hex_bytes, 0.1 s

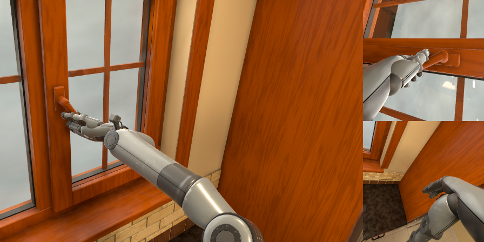R 424 200 505, 0 100 0, 3 0 100, 96, tips 17 -13 122, 29 106 123, 6 107 125, -18 107 121. L -218 398 835, -34 -37 86, 82 -57 8, 0, tips 67 -95 79, 27 -81 105, 6 -85 111, -16 -81 105. Camera 2054, 6 44 90, 99 -12 0

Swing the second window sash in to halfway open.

80D7F87FE8008007FE00080080080080080080080080080080080080083483E8187B1895752FFF800800800800800800800800800800800800
